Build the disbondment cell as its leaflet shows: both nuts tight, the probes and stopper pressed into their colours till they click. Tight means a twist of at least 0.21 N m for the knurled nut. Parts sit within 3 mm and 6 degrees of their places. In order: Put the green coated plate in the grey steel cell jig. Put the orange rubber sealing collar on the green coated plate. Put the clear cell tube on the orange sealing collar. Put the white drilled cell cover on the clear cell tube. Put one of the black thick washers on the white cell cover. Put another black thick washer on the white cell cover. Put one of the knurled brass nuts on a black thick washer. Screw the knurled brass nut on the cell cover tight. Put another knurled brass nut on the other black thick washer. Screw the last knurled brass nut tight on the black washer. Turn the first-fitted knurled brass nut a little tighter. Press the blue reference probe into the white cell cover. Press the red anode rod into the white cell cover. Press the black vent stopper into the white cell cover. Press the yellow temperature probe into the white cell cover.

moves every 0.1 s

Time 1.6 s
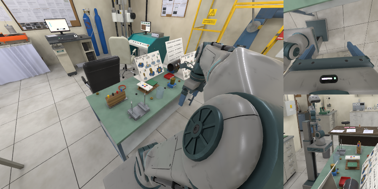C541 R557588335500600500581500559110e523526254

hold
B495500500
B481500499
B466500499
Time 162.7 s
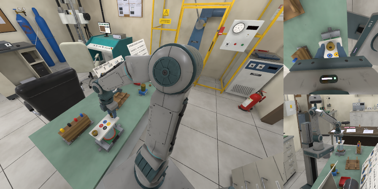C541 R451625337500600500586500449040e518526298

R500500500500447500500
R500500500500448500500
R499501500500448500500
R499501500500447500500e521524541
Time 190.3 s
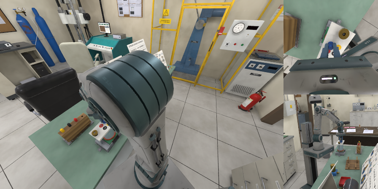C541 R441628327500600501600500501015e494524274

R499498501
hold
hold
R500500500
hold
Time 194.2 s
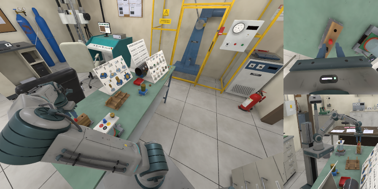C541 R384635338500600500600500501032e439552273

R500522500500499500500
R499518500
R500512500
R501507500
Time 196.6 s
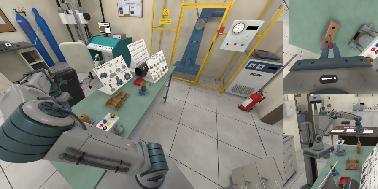C541 R386615338500600500600500501015e445547273

R536475488
R546475485e545468487
R550478484e553468490
R552482483
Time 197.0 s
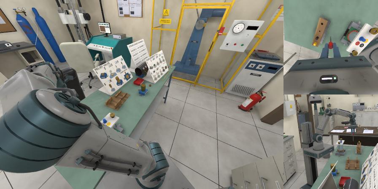C541 R401606333500600501600500501015e463534267

R550485483
R539490487
R526495493
R518497495499500499500e533490514
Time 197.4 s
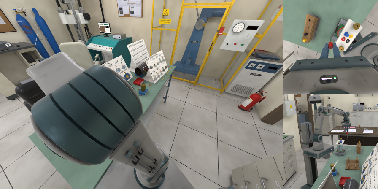C541 R420600326500600501600500501015e484526268

R517497494e541490527
R519498494e550492545
R518499494e557499564
R522499494e560506563
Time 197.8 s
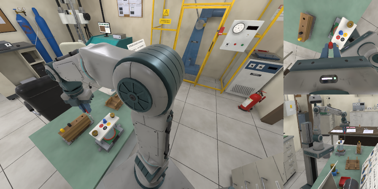C541 R428599324500600501600500501015e505523285

R528504490
R523504493
R512506494
R504511497
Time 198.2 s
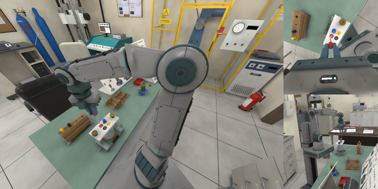C541 R436600321500600500600500501015e520526298

R502514500
R501510500
hold
hold
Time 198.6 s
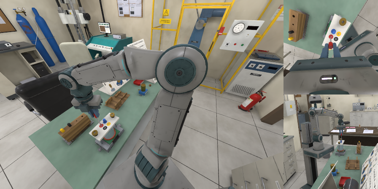C541 R437605321500600500600500501015e520526298

hold
R500500500
R501501500
R502502499
R501503499
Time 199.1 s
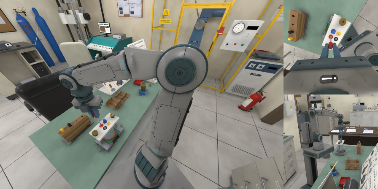C541 R437605321500600500600500501015e520526299

R500505500
R500506500
hold
hold
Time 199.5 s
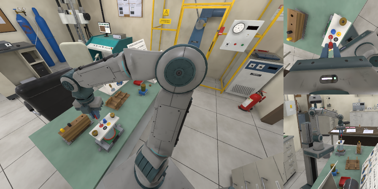C541 R437607320500600500600500501015e520526298

R500512500
R500525500
R500530500
R500529500
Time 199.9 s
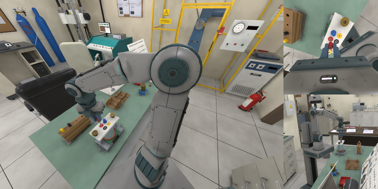C541 R438614320500600500600500501015e516525297

R500529500e482496488
R500528500e480496486
R500520500e483498489
R500513500e489499493
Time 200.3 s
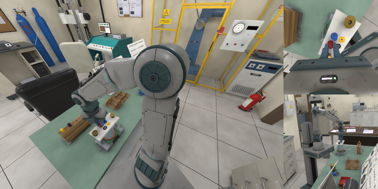C541 R438626320501600500600499501015e508524292

R500510500e493500496
R501512500e494500499
R501513500e496501501
Re498501503
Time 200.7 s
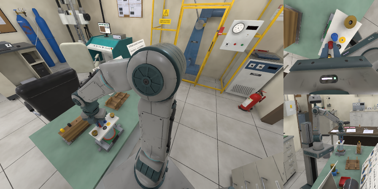C541 R437627321500600501600500501015e505524290

hold
hold
R501507500
R501503500
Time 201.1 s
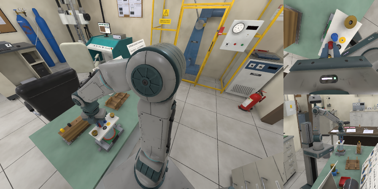C541 R437627321500600501600500501015e505523290

R501500500
R501498500
hold
hold
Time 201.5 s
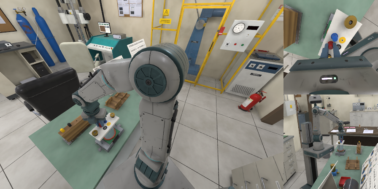C541 R438627320500600500600500501015e507523289

R500500500500500500500
hold
hold
hold
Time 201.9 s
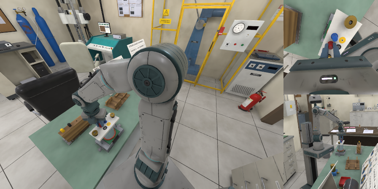C541 R437627320500600501600500501015e506523289

R501500500500500500510
hold
hold
hold
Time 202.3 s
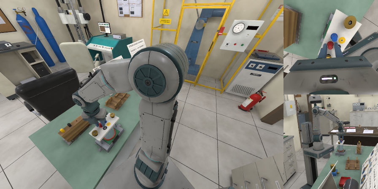C541 R438627320500600501600500501025e506523289

R500499500
R500489500
R500477501
R499476502
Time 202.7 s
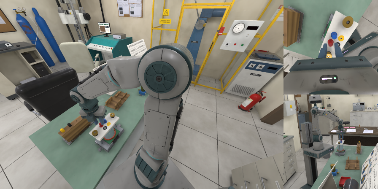C541 R437621321500600501600500501025e511524292

R497484501499498500500
R490490500499497500500
R484492502500497500500
R482495503500497500500e476498486
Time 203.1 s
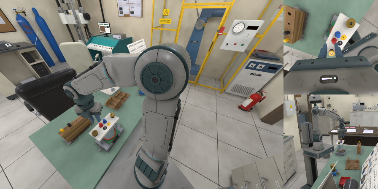C541 R433617321500600500600500505025e509524291

R483498502500497500500e480500492
R485499502500497500500e490503509
R485500502500497500500e497505525
R484501503500497500500e498506532
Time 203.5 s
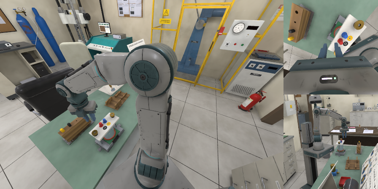C541 R427616322500600500600500509025e504524294

R484501503500497500500e496507531
R485500502e495508528
R476502504501496500504e488512533
R461505506501493500500e474519543
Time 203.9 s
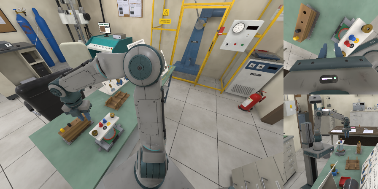C541 R417616324500600500599500515029e500528308

R449509507500491500507
R445512508500490500500
R445514507500490500500
R445516507500490501500
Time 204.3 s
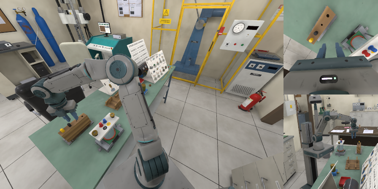C541 R394622327501600499596499529032e482541325

R451518507501491501500
R463519505501493501500
R476518503500494501500e477521510
R488517503500496501500e488515508
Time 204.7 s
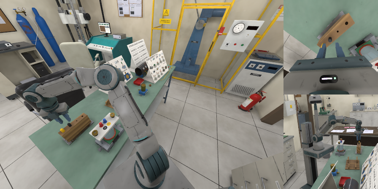C541 R380630328501600499592500538032e466552330

R496513502e495507505
hold
hold
hold
hold
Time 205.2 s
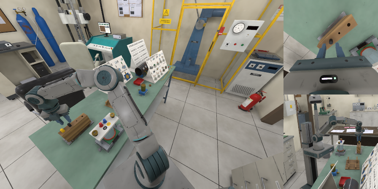C541 R379632329500600500592500539032e465554332

R500510502500499500500
R501519503
R501522502
R500518500
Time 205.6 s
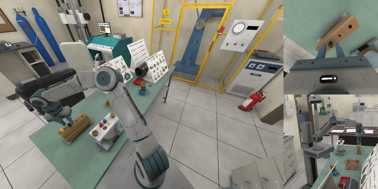C541 R379638329500600500592500540032e464556333

R500512499
R500507500
R501503500
hold
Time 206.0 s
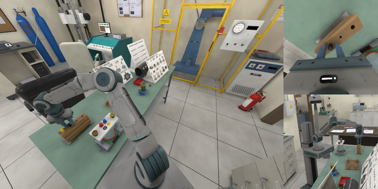C541 R379642329500600500592500540032e463557333

hold
R500500500500500500469
hold
hold
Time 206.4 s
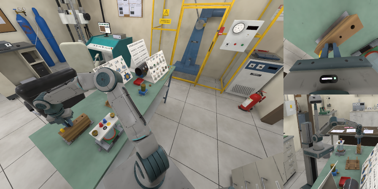C541 R379642329500600500592500539015e463557334

hold
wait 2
R500488500
R500475500e506493496
R503472498e508491496
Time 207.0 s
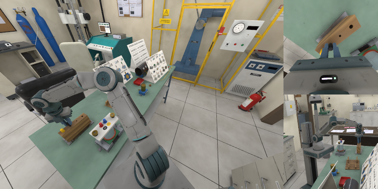C541 R379637329500600500592500540015e464555333

R507477497e510490495
R515479491500499500500e516484493
R525478485500498500500e524478491
R535480480500497500500e532473487
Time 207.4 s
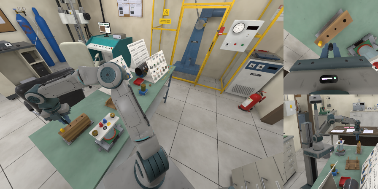C541 R386627326500600500591500541015e471548330

R541484477e536472484
R545486478499498499500e540473480
R547487481499497499500e542473477
R549487486499497500500e545475473
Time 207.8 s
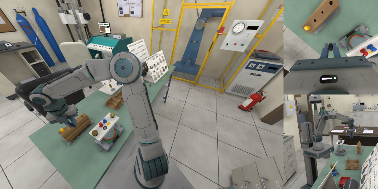C541 R404621317500600500590500545015e488536321

R549486490499498500500e546476468
R547487496499498499500e541479463
R542490500500498499500e538488476
R541492502500498499500e543501503
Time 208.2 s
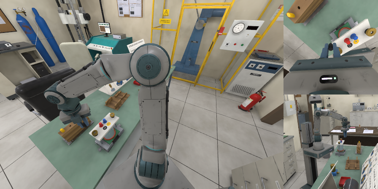C541 R423616314500600500588500547015e506528308

R546492506499498499500e551510519
R544494508499498500500
R533500506500498500500
R520505504
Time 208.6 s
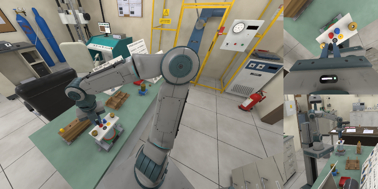C541 R440614316499600500587500550015e525532314

R511508502
R507511501
R503515501500499500500
R501514501
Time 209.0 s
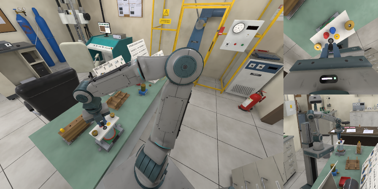C541 R444619317500600500586500551015e527533315

R500508500
hold
hold
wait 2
R501502500
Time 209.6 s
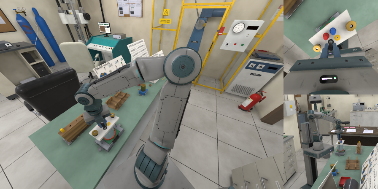C541 R444621317500600500586500551015e527533315

R502504500
R501505500
R500505501
R500505500
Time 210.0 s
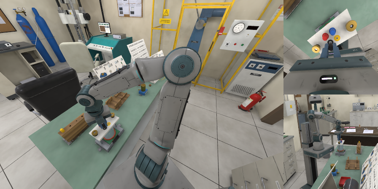C541 R444623317500600500586500551015e526533315

R500504500
R500500500
hold
hold
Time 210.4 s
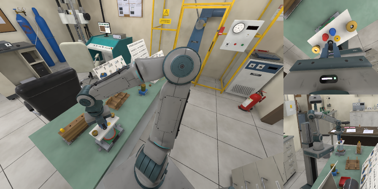C541 R444624317500600500586500551015e526533315

hold
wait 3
R500498500
R500496500
R500495500
